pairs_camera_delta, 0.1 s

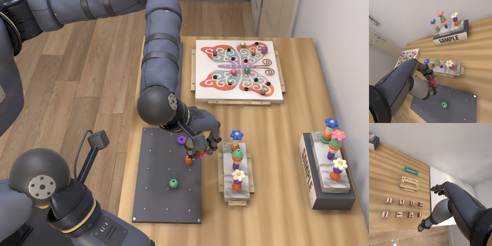R -81 223 677, 0 68 73, 91 31 -28, 96, tips 15 -12 123, 21 106 124, 4 106 125, -13 107 122, -28 104 102. L 39 63 987, -1 68 73, -78 46 -44, 24, tips 15 -25 124, 24 -63 126, 6 -65 125, -9 -41 57, -21 -41 52. Camera 890, 0 -68 -73

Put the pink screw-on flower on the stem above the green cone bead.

R: position x=+0 y=+0 z=+0 | L: position x=+40 y=-18 z=+5 rotation rx=+0.0 ry=-5.5 rz=-5.8 grip=-15 thumb thumb_x=+2 thumb_y=-14 thumb_z=-3 index index_x=-1 index_y=+7 index_z=-2 middle middle_x=+0 middle_y=+6 middle_z=-2 ring ring_x=-1 ring_y=-2 ring_z=-1 little little_x=+0 little_y=-1 little_z=-1
